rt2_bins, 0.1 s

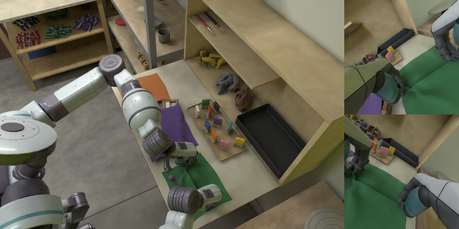R 694 -321 20, 1 0 -100, 100 -3 1, 0, tips 22 56 149, 30 68 154, 6 65 151. L 699 -129 19, 0 0 -100, -100 2 0, 0, tips 23 -51 151, 30 -71 153, 6 -71 153. Base. Camera 418 -595 1088, 26 55 -80, 90 -43 0

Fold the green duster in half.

0 128 129 132 128 128 128 255 128 126 128 128 129 128 128 129 128 128 128 128 128 128 128 255 128 128 128 128 128 128 128 129 129 128 128 128
